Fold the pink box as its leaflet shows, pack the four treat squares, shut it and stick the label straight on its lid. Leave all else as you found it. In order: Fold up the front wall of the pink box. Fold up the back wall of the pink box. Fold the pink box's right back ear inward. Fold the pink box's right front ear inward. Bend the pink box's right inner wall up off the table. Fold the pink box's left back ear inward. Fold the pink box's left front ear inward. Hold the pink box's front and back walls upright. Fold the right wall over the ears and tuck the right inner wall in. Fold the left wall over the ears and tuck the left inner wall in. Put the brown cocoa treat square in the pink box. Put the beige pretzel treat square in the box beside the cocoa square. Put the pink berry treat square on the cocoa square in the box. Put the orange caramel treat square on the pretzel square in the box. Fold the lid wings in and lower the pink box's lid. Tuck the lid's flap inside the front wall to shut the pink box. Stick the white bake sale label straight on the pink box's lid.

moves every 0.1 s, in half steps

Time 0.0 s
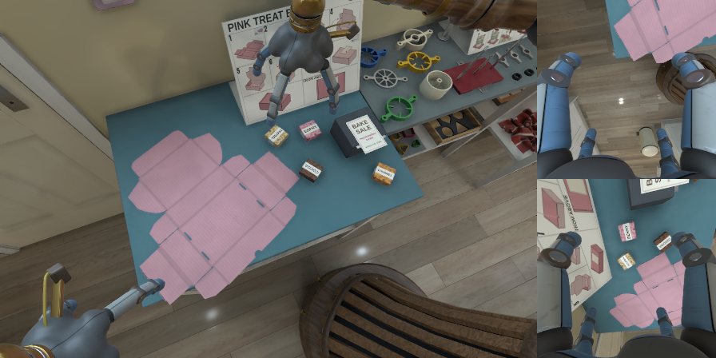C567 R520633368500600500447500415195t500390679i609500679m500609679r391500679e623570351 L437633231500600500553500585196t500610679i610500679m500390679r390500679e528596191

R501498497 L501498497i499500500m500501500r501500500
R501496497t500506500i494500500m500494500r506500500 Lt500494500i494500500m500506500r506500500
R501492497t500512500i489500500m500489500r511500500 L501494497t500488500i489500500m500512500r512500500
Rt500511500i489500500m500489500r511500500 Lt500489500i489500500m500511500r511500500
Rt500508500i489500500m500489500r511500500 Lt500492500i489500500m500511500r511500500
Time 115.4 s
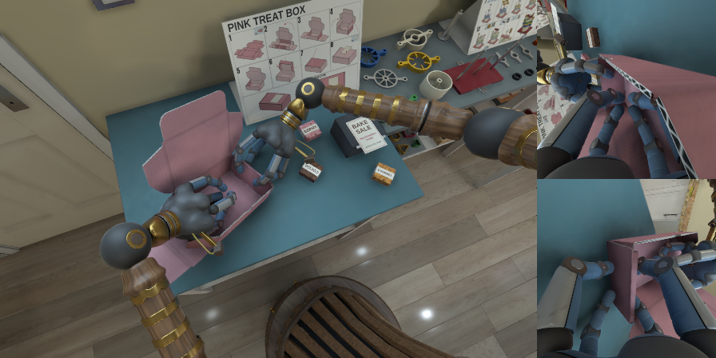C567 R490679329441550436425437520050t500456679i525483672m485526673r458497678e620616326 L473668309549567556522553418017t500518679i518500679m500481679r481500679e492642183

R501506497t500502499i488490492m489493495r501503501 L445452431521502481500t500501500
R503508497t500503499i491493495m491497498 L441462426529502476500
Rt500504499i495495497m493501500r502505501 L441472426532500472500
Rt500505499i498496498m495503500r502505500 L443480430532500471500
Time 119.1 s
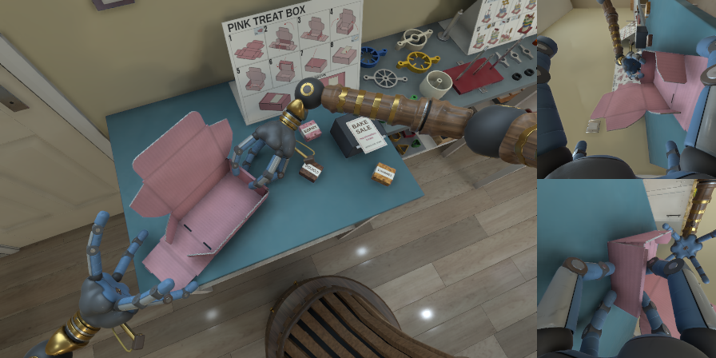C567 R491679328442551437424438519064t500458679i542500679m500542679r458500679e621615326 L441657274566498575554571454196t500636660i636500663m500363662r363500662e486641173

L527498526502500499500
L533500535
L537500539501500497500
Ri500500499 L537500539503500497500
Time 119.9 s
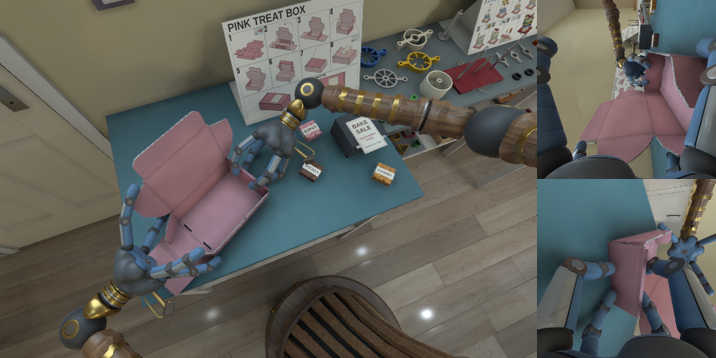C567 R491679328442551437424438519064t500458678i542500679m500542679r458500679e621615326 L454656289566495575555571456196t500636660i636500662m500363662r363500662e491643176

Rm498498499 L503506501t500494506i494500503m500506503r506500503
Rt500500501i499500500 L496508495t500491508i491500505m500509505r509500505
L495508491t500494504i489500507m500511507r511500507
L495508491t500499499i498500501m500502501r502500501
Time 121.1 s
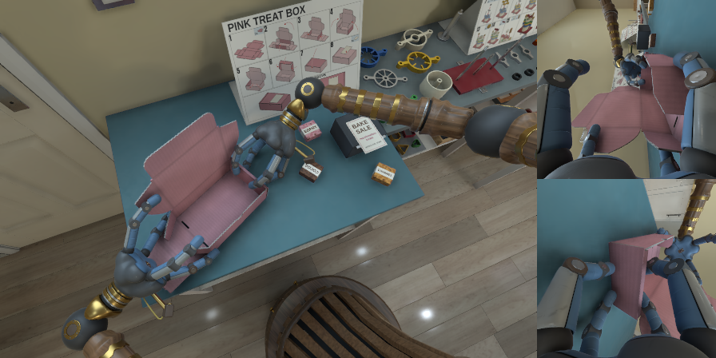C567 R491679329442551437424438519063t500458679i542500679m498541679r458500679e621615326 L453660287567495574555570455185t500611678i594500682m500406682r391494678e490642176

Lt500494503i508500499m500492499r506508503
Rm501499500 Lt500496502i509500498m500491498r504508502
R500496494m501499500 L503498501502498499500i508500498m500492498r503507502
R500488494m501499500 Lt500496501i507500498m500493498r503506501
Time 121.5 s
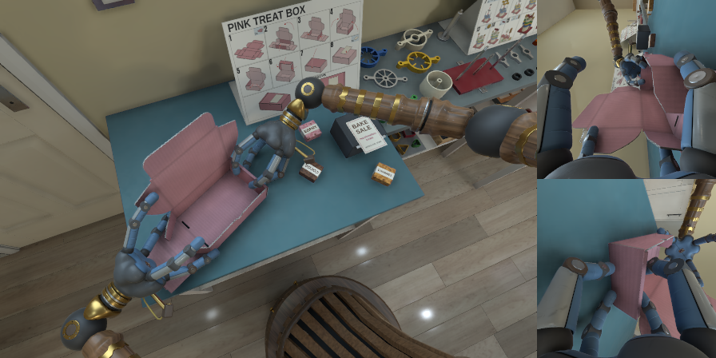C567 R491679329442552437424438519063t500458679i541500679m499541679r457499679e621615326 L453660287567496575555570455196t500613678i603500681m500397681r388497678e490642176

R500480494m501500500 L504502500t500496501i505500498r503504501
R500472496m501501500 L504506499m500496498
R502472499501500497500i500499500r501501499 L504510499t500497501i503500499
R505478509508500493500t500502499r502502499 L502512499r504503501
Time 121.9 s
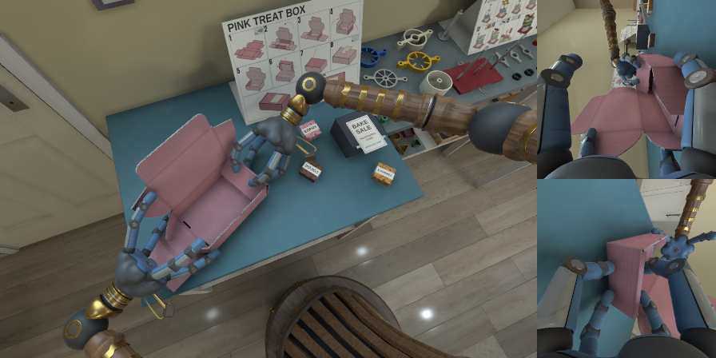C567 R491675329443553437423439519066t500457679i544501680m501542679r455497680e623614327 L453661287566495575555570455196t500613677i608500679m500391679r387498677e490642176

R508486514510500492500i498498499m499499500r502503499 L501512497r503503501
R507494512508500493500r502503500e500478522 L500512496m500499500
R505500502505500496500i499500500 L501508497
hold
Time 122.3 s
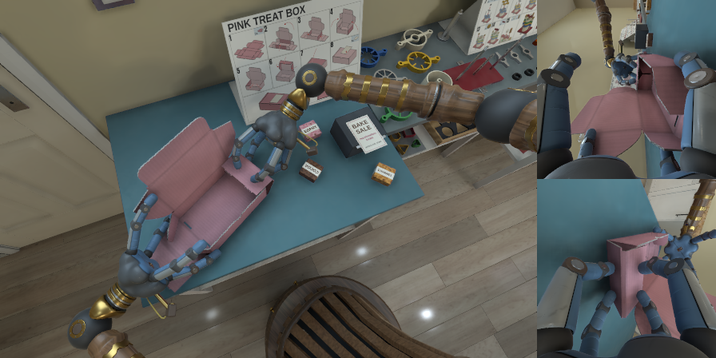C567 R493673332446559441420442515064t500458679i542499679m500542679r457500679e624610331 L453664287566495575556570456196t500613677i610500679m500390678r388497677e489642176

hold
R499498498 L501500497
Rr501500500
Rr502500500
R502498499
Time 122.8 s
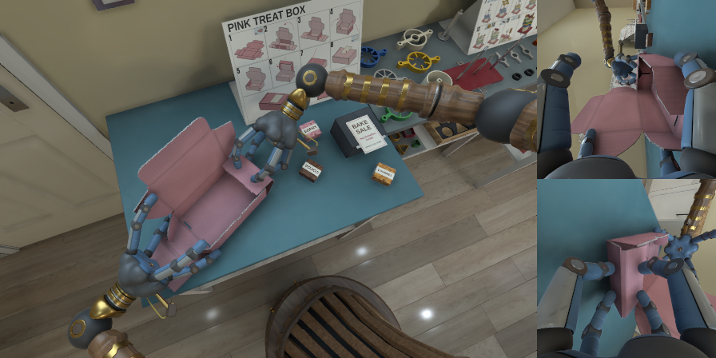C567 R493673332446559441420442515063t500458679i542500679m500542679r458500679e624610331 L453664287566495575555571456196t500613677i610500679m500390678r388497677e489642176

R508496510
R518492523r501500499
R525488536502508506500
R527486541504516511500t500502501i497500500m500497500r504500500e543510479
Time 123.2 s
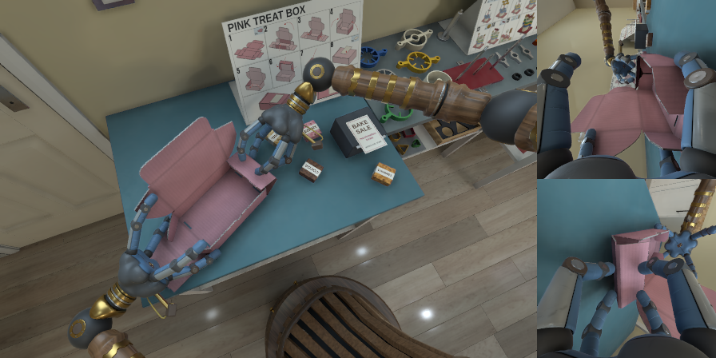C567 R496672338442558444422439518063t500459679i541500679m500541679r459500678e627610331 L453664287566495575556570456196t500613677i610500679m500390678r388497677e489642176

R519490531507520517500t500508500i491500500m500491500r509500500e545520467
R505494518507522519500t500512500i487500500m500488500r511500500
R496498512507524519500t500513500i487500500m500487500r512500500
R495498510507524519500t500507497i488500495m500489495r511500496
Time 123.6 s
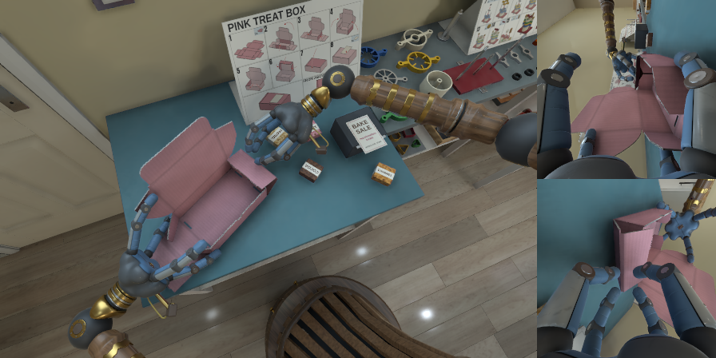C567 R497671343426552458435429526037t500472679i528500679m500529679r471500679e636616321 L453664287566495575556571456196t500613677i610500679m500390678r388497677e489642176

R497498510507522519500t500501500i497500499m500498499r501500500
R498498511507522519500t500503499i496500498m500496498r504500498
R495498510505524519500t500513495i483500492m500483492r517500492
R495498510505524519500t500500501i501500502m500502502r499500502
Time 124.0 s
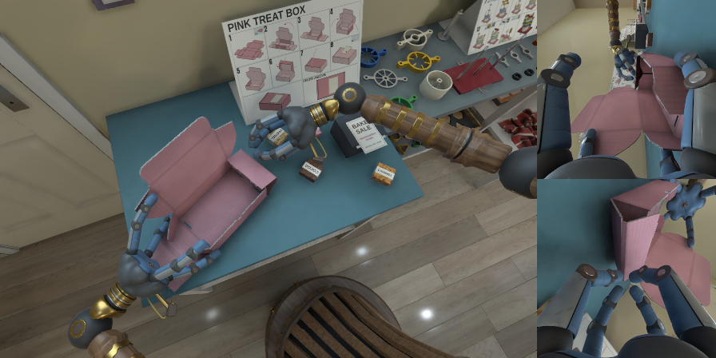C567 R496670347413542474451419533017t500481675i516500674m500517673r483500674e641625307 L453664287566495575556571456196t500613677i610500679m500390678r388497677e489642176

R497496508506520515500t500501500i499500500m500499500r501500500e505530447
R498498505505516513500t500494503i510500505m500509505r491500505
R493502498503510507500
R488504485503504501500
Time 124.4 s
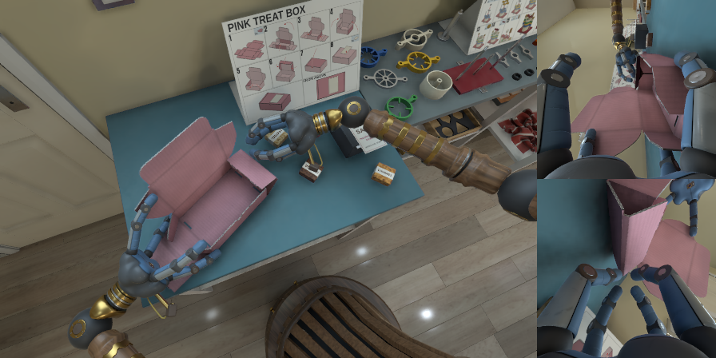C567 R494670348408536484461415534030t500475678i525500678m500525678r475500679e641630297 L453664287566495575556571456196t500613677i610500679m500390678r388497677e489642176

R482500475505502496500t500499501
R474496467508500493500
R470492462515500488500e505482530
R470488462519500484500e504476539
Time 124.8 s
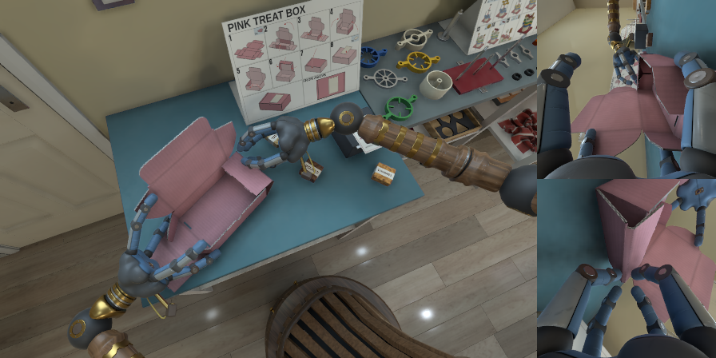C567 R488670341411543488455415527031t500475679i526500679m500526679r474500679e642629299 L453664287566495575555571456196t500613677i610500679m500390678r388497677e489642176

R473486463521500481500e496482534
R474488465521500481500
R481494473524500480500t500499500
R489498483527500477500
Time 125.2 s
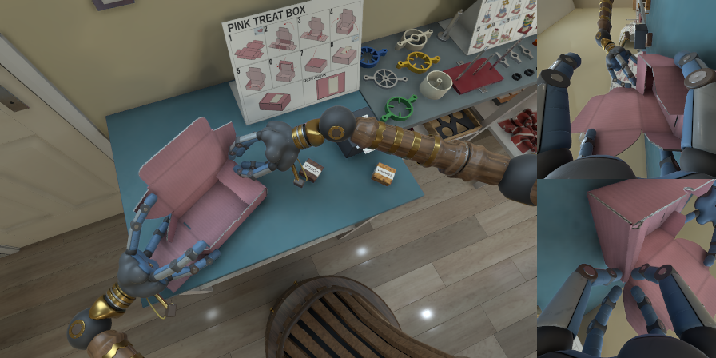C567 R484669336419558497442419513031t500475678i526500679m500526679r474500679e640627304 L453664287566495575555571456196t500613677i610500679m500390678r388497677e489642176

R490498487527502477500
R491498488527502477500
R494500490527500477500
R495502491527500475500
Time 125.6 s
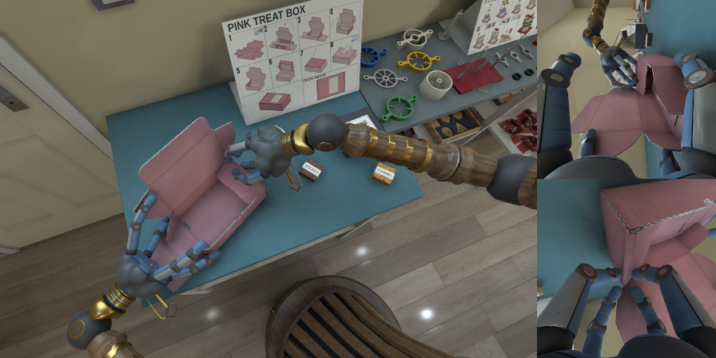C567 R483669335430571510429430497032t500474679i526500679m500526679r474500679e634628305 L453664287566495575555571456196t500613677i610500679m500390678r388497677e489642176

R495504491528502474500t500499501
R494504490529502476500
R494504490529500476500
R496506491528500474500
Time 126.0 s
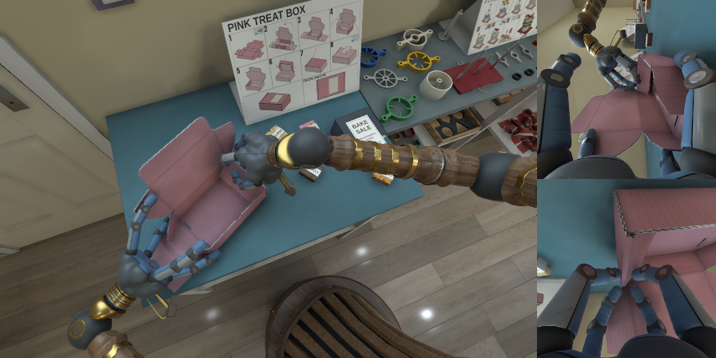C567 R482670334444578527417446484032t500473679i526501679m500526679r474500679e626629307 L453664287566495575555571456196t500613677i610500679m500390678r388497677e489642176

R496508491527502475500
R496508491527502475500
R496508491528502474500t500501500
R497508493528502474500i500498500
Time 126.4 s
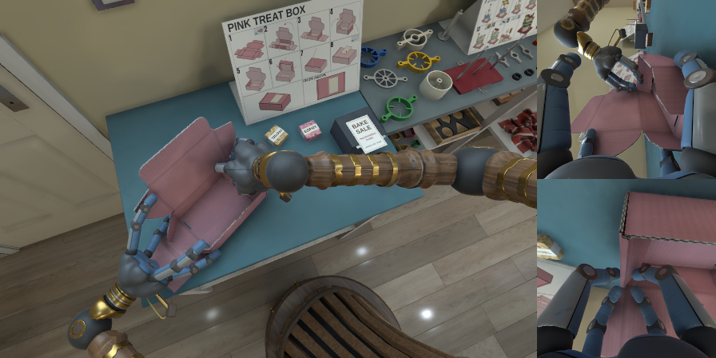C567 R481671333459580544409466476033t500473680i526501679m500526679r474500679e614629310 L453664287566495575555571456196t500613677i610500679m500390678r388497677e489642176

R497508493528500474500t500501499
R497508493528500474500i500498501
R498508494528502474500
R500506494528502474500i501498501
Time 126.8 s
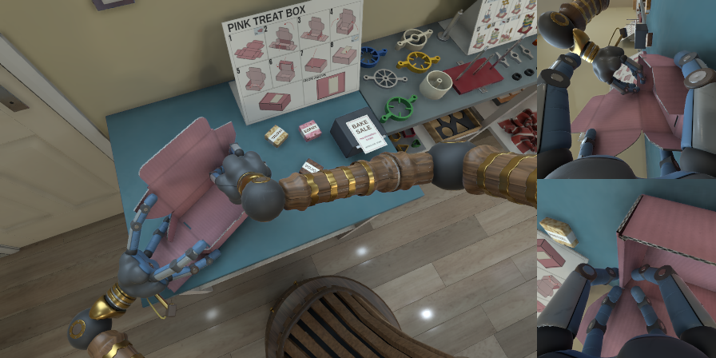C567 R480672332474575560405489472033t500473679i525501679m500526679r474500679e602627313 L453664287566495575556571456196t500613677i610500679m500390678r388497677e489642176

R500508494529500476500t500502499
R498508494527500477500i501497500
R498506494527502477500t500503499
R500504496525502477500i502497500
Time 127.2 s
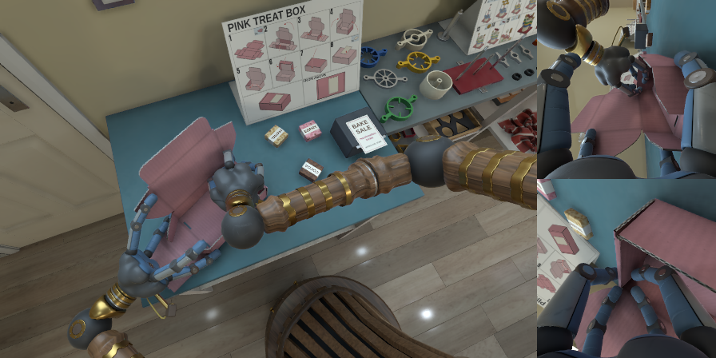C567 R480673332487565575405512472034t500472680i525501678m500526679r474500679e589625314 L453664287566495575556571456196t500613677i610500679m500390678r388497677e489642176

R500502496522500481500i502497501
R499502498518500485500t500505498
R502502499510500492500
Ri503495502
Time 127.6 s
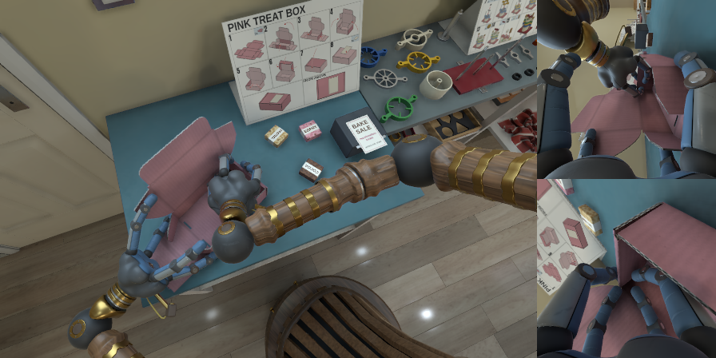C567 R480673331492558581406523474035t500471680i524502678m500526679r474500679e582624313 L453664287566495575556571456196t500613677i610500679m500390678r388497677e489642176

Rt500507497
R502498499i503494502
Rt500508497i504493502
Rt500508496e490500506 Le495504498
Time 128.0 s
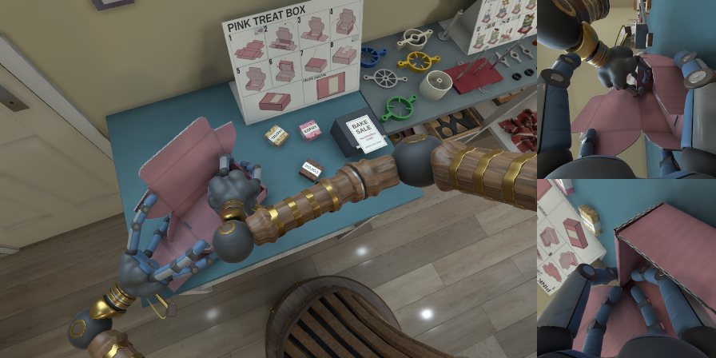C567 R480673332492558581406523474033t500473680i525501679m500526679r474500679e582624313 L453664287566495575556571456196t500613677i610500679m500390678r388497677e489642176

R502498499t500508496e490506508 L502496499e497514497
Ri504494502e492516507 Le502524499
Rt500508496i504493502e492524507 L502498499e502532499
Ri505493502e493526509 Le502536499
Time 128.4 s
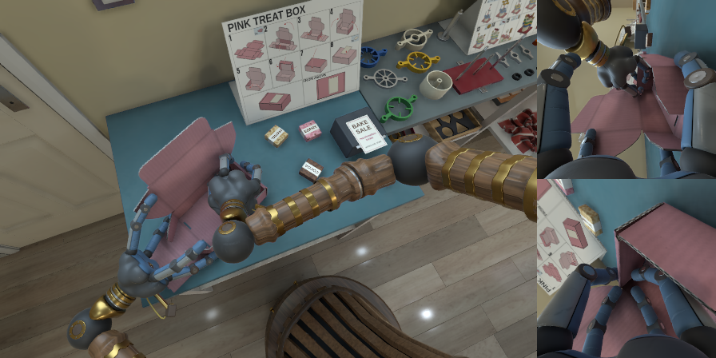C567 R480673331492558581406523474033t500473680i525501679m500526679r474500679e581627315 L453664287566495575555570456196t500613677i610500679m500390678r388497677e490647175

Re490526508 Le502536499
Rt500509496e490524506 L502498499e500532500
R502500499e489520504 Le498526501
Ri505492502e491512504 L502500499
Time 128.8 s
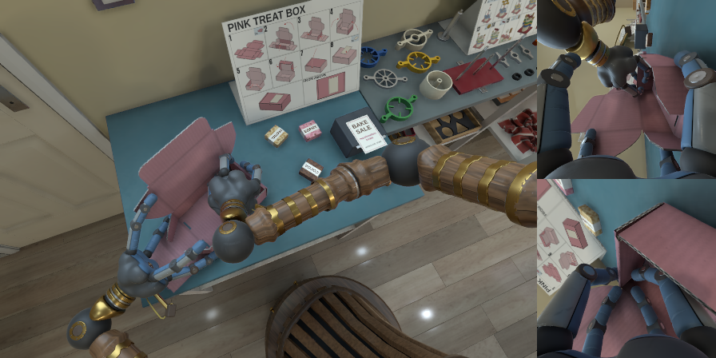C567 R480673331492558581406523474033t500473680i525501679m500526679r474500679e581632317 L453664287566495575555570456196t500613677i610500679m500390678r388497677e491654175

Rt500509495
Ri506492502
hold
Rt500510495i506491502
hold
L502498499
R502498499
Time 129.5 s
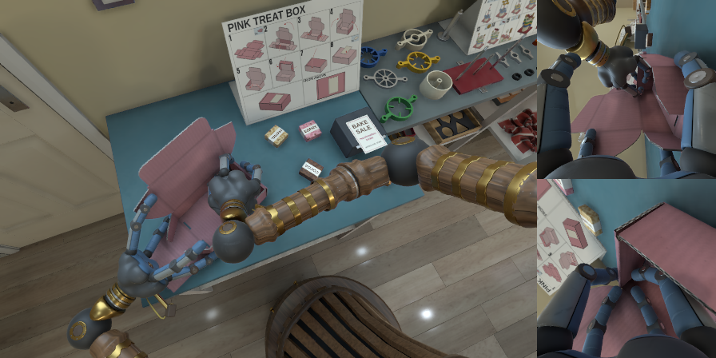C567 R480673331492558581406523474033t500473679i525501678m500526679r474500679e581633317 L453664287566495575555570456196t500613677i610500679m500390678r388497677e491655175

Rt500511495i507491503e493510503 Le498514501
Re490518506 L502498499e500526500
Ri507490503e490524506 Le500532500
Re488524507 Le498532501
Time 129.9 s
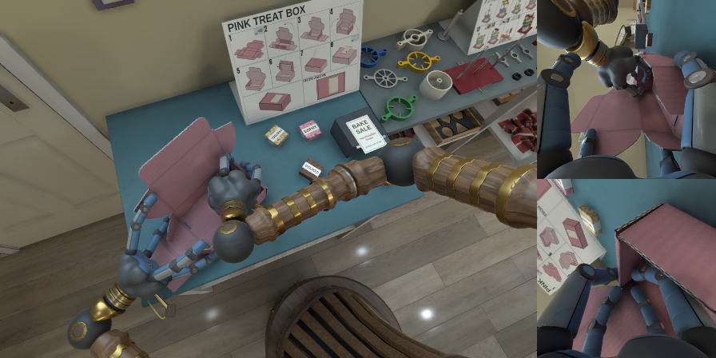C567 R480673331491558581406523474033t500473679i525501678m500526679r474500679e580636318 L453664287566495575555570456196t500613677i610500679m500390678r388497677e492660175

Re488524507 Le498534501
Re490528502 Le497532499
Rt500512494i507489503e495536487 Le496526500
R502500499e498534479 L502500499
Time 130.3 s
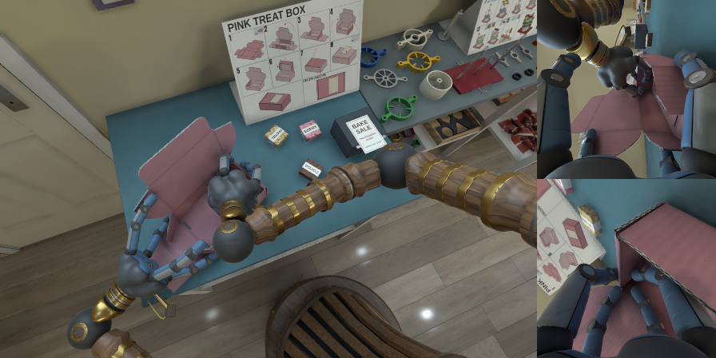C567 R480673332492558581406523474033t500473679i525501678m500526679r474500679e580643318 L453664287566495575555570456196t500613677i610500679m500390679r388497677e492667175

Ri508489503e499520486
hold
hold
R498498501501508497500i508488503e491532450
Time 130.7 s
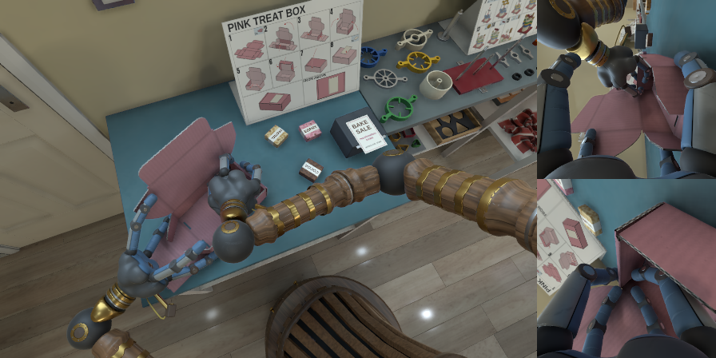C567 R480673331492558581406523474033t500473679i525501678m500526679r474500679e580646317 L453664287566495575555570456196t500613677i610500679m500390679r388497677e492668175

R496498501501516497500t500513494e485558407
R502504499501518497500e483554408
R504508499i508488503e491532439
R504512500t500513493e500518466
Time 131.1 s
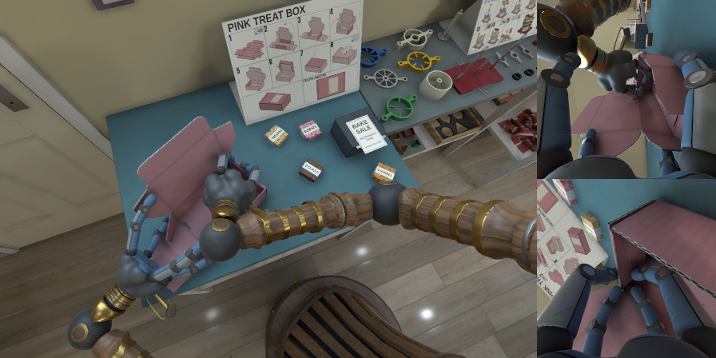C567 R480673332500559581404523483033t500473680i525501678m500526679r474500679e578656300 L452664287566495575556571456196t500613677i610500679m500390679r387497677e492668175

R503514501t500514493e501512476
R503518501e501512480
R503518501e501508487
Ri510487505
